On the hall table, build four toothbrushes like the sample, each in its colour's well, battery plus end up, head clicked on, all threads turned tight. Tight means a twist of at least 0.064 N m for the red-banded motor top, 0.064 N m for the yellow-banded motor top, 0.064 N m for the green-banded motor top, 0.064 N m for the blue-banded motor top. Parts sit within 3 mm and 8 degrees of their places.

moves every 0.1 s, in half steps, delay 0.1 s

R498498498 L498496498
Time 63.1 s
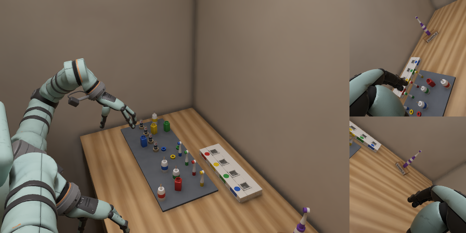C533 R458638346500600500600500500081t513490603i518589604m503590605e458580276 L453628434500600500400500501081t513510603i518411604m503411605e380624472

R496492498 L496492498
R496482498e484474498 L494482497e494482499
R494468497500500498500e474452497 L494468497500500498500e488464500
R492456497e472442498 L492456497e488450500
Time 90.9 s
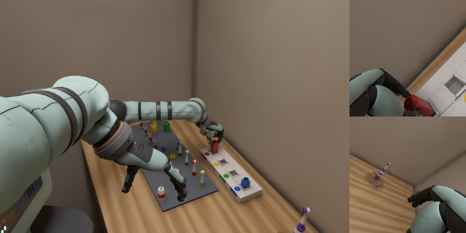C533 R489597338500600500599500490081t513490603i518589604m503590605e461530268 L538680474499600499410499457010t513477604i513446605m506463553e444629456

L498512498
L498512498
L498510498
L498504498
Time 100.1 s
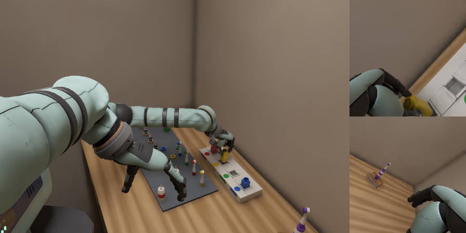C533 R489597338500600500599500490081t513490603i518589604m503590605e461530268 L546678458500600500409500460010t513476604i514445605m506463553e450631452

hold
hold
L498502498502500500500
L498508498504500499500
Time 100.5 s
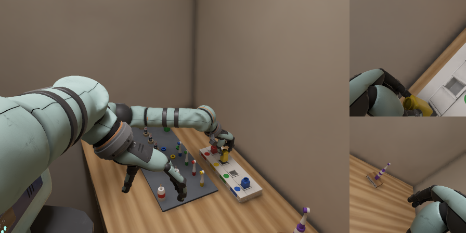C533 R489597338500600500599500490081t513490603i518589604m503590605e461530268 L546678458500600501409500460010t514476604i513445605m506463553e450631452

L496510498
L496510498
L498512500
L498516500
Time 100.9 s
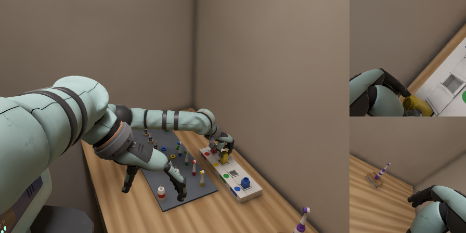C533 R489597337500600500599500490081t513490603i518589604m503590605e461530268 L546681458501600502409502460010t513476604i513445605m506463553e450632451

L498518498
L498512498
hold
hold
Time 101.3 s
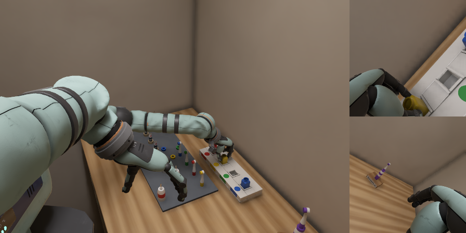C533 R489597338500600500599500490081t513490603i518589604m503590605e461530268 L546685458501600502409501460010t513476604i513445605m506463553e450633450

hold
hold
Lt501490498i501509498
L498494498t500497499i500503499
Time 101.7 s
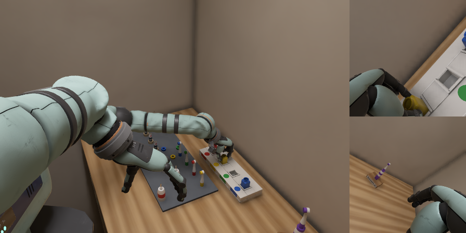C533 R489597338500600500599500490081t513490603i518589604m503590605e461530268 L546685458501600502409501460010t514476604i513445605m506463553e450633450

Lt500501500i500499500
Lt500501500i500499500
Lt500502500i500498500
Lt500502500i500498500
Lt500503500i500497500
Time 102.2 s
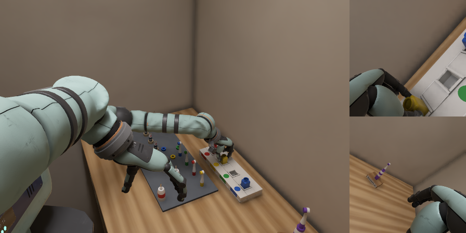C533 R489597338500600500599500490081t513490603i518589604m503590605e461530268 L546684458501600502409501460015t513479604i513442605m506463553e450633450

Lt500504500m500501503
L498492500i500498500m500500505
L494478503t500504500i500497500m500500505
L484464512500498500500i500497500m500500505
L463466536500496500500m500500504
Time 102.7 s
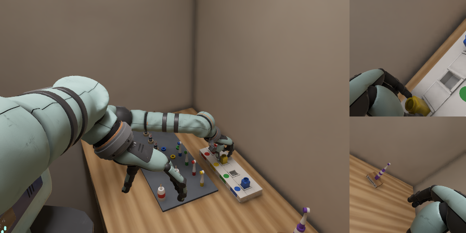C533 R489597338500600500599500490081t513490603i518589604m503590605e461530268 L545682459501600502409501459020t513483604i513438605m506463558e448632452

L442474559500494500500m499500503
L430482572500492500500
L426486575500490502500m500500501
L426490577498490502500
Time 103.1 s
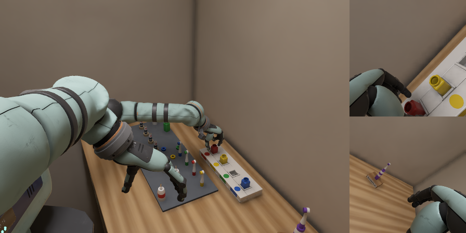C533 R489597338500600500599500490081t513490603i518589604m503590605e461530268 L533677473501600502411501455022t513485604i513437605m505463562e435627461

L426492577500490500500
L426492575500490500500
L426492575500490500500
L426494577500490500500
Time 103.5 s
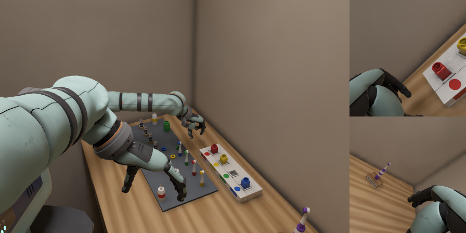C533 R489597338500600500599500490081t513490603i518589604m503590605e461530268 L517676490500600501415501448022t513485604i513437605m505463562e422621466

L426496577500492500500
L426496577500492502500
L426496575500490502500
L433494570500490500500
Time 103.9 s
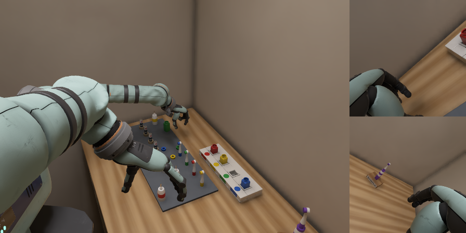C533 R489597338500600500599500490081t513490603i518589604m503590605e461530268 L500676507500600500418500442022t513485604i513437605m505463562e413616468

L440496561502492500500
L456500543502494500500
L473504525500496500500
L487502510
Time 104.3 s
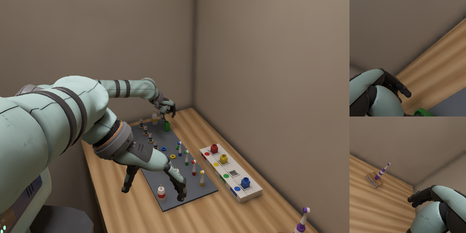C533 R489597338500600500599500490081t513490603i518589604m503590605e461530268 L489677519500600500421500438022t513485604i513437605m505463562e409614469

hold
L498496498
hold
hold
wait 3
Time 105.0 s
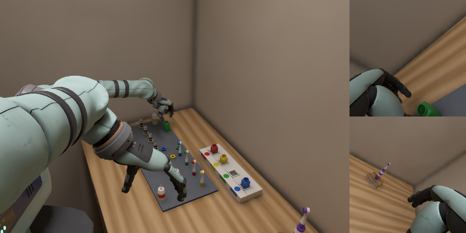C533 R489597338500600500599500490081t513490603i518589604m503590605e461530268 L488677520500600500422500438022t513485604i513437605m505463562e409615469

hold
L498506498500492500500
L498518498500486500500
L498528498500490500500
L498532498t500498500i500502500
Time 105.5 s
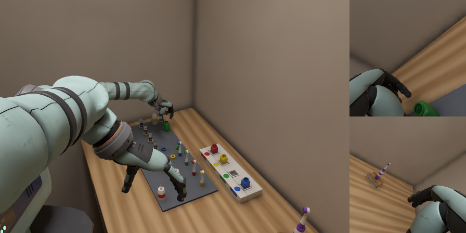C533 R489597337500600500599500490081t513490603i518589604m503590605e461530268 L489681520500600500426500433022t513485604i513437605m505463562e411617468

L498524498t500495500i500504500
L496512498i500504500
Li500504500
Lt500497500i500504500
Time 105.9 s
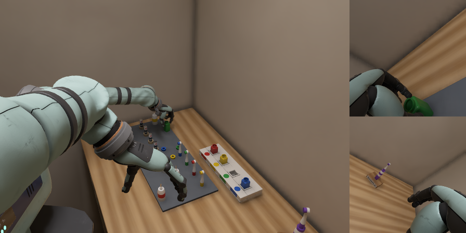C533 R489597338500600500599500490081t513490603i518589604m503590605e461530268 L488686520500600500426500433016t513480604i513441605m505463562e412620467

L498496498t500497500i500504500
Lt500497500i500504500
Lt500497500i500504500
Lt499499500i500502500
L498492498t500493498i501506498m500500499
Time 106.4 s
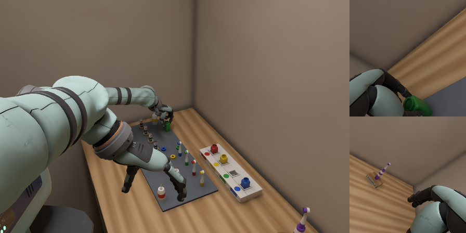C533 R489597338500600500599500490081t513490603i518589604m503590605e461530268 L489686520500600500426500433012t513478604i513444605m505463562e412620467

L501476494t501488497i502511497m500500497
L508458487500502500500t501487496i502512496
L524446467500506500500t501487497i502513496m500500497
L541446445500508500500m500500497
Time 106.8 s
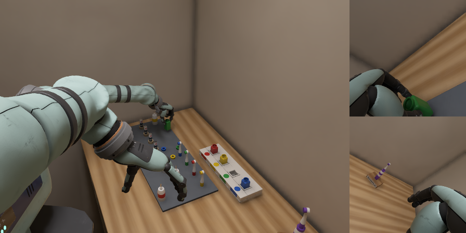C533 R489597338500600500599500490081t513490603i518589604m503590605e461530268 L490680518500600500425500433010t513477604i513445605m506463559e410616468

L555454428500508500500
L565464419500508500500m500500497
L567472416500510500500
L567478416500510500500
